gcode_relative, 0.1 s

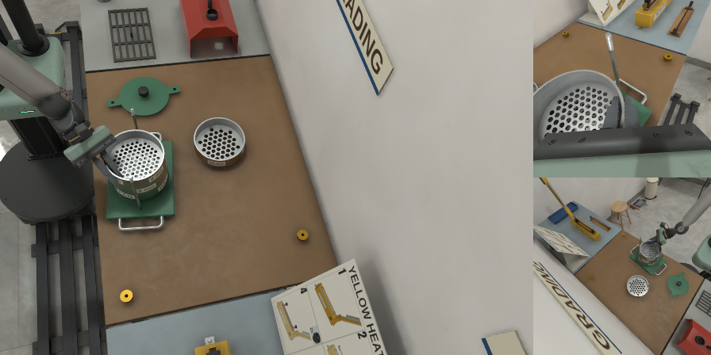R 455 353 137, 63 45 -63, 58 -82 0, 7. Base. Camera 1002 479 1149, -42 22 -88, 23 96 13

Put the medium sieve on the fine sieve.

G91 G1 X0.0 Y0.0 Z0.0 A0.0 B0.0 C0.0 S30.1
